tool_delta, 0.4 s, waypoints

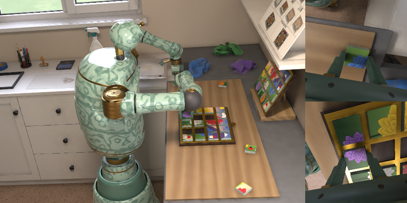R 87 1061 1676, 0 100 0, 100 0 -4, 46. L 61 1072 2090, 1 100 -1, 12 0 99, 46. Base. Camera 1099, -4 50 87, 100 8 0

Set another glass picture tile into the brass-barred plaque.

R500500497500500499515 L500500496500500500498 B500500500
